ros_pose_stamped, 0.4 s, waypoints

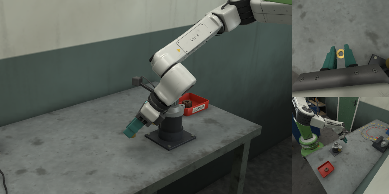R 780 300 81, 48 40 -78, 64 -77 0, 24. Camera -6 840 606, 73 -55 -40, -60 -80 2
pose: {position: {x: 0.7800, y: 0.2998, z: 0.0811}, orientation: {x: -0.889, y: -0.319, z: -0.310, w: 0.112}}
gripper: {position: 0.0235}

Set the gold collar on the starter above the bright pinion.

pose: {position: {x: 0.7836, y: 0.1952, z: 0.1849}, orientation: {x: -0.931, y: -0.154, z: -0.326, w: 0.056}}
gripper: {position: 0.0000}
